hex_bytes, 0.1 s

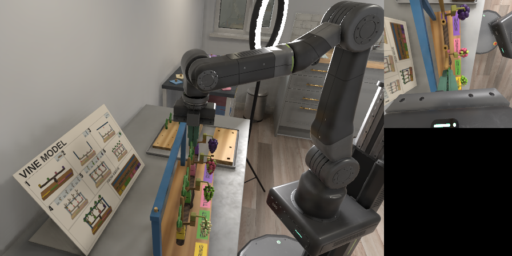R 21 414 623, 0 100 0, 99 0 -12, 2. Base. Camera 692, 2 51 86, 100 -4 0

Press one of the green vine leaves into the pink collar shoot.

800802836800800800FFF800800800
